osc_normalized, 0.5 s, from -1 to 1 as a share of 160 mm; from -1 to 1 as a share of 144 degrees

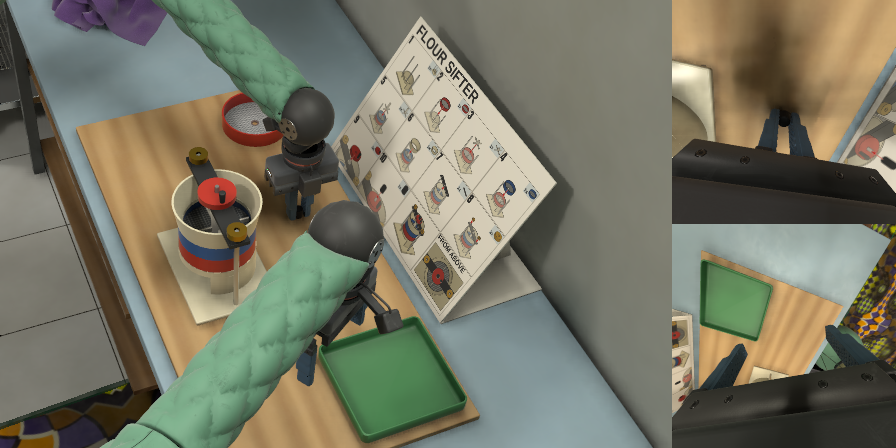R 858 -54 216, -1 0 -100, -55 -84 0, 110. L 814 359 31, -1 0 -100, 91 41 -1, 15. Base. Camera 779 -906 1369, 5 68 -73, 100 0 7

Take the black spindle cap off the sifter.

[0.000, 0.000, 0.000, 0.000, 0.000, 0.000, -1.00, -0.001, 0.003, -0.025, -0.001, 0.001, 0.000, 0.46, 0.000, 0.000, 0.000]
